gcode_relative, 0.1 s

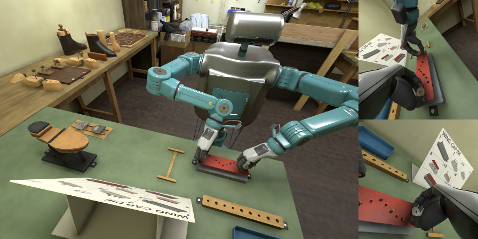R 509 -81 913, 0 0 -100, 90 -43 0, 19, tips 15 29 124, 24 62 125, 6 63 125. L 509 96 914, 0 1 -100, -42 91 1, 18, tips 14 -30 124, 24 -63 125, 6 -64 125. Base. Camera 939 -107 1478, -73 -15 -66, -25 97 6

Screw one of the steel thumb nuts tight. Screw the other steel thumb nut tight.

T1 G91 G1 X0.0 Y0.0 Z0.0 A0.3 B0.0 C-9.1 S3.7
T2 G91 G1 X-0.1 Y0.4 Z0.1 A0.1 B0.0 C-8.8 S2.9
